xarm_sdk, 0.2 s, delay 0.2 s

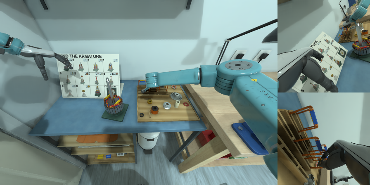R 642 -284 912, 8 -60 -80, 95 -20 24, 0, tips 15 38 125, 16 56 126, 6 43 74. L 666 290 1067, -5 -14 -99, -68 73 -7, 96, tips 15 12 123, 21 -106 124, 4 -106 125. Base. Head -12 42. Camera 177 -17 1302, 73 -15 -67, -21 -98 0
right.set_servo_cartesian([641.9, -284.2, 911.9, 163.2, 33.6, 68.6])
right.set_gripper_position(0)
right.move_thumb(15.0, 38.5, 124.8)
right.move_index(16.2, 56.1, 125.7)
right.move_middle(5.9, 43.4, 74.2)
left.set_servo_cartesian([666.5, 289.8, 1067.0, -176.1, -7.8, -137.4])
left.set_gripper_position(850)
left.move_thumb(15.2, 12.0, 123.1)
left.move_index(21.2, -105.7, 124.2)
left.move_middle(4.1, -106.2, 125.3)
base.move(0.0, 0.0, 0.0)
head.move(-12.0, 42.0)

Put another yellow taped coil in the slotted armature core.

right.set_servo_cartesian([642.0, -284.3, 946.2, 163.2, 33.6, 68.6])
right.set_gripper_position(4)
right.move_thumb(16.1, 47.7, 121.2)
right.move_index(17.2, 47.4, 122.1)
right.move_middle(6.0, 43.5, 69.6)
left.set_servo_cartesian([666.5, 289.7, 1066.9, -176.1, -7.8, -137.4])
base.move(0.0, -0.1, 0.0)
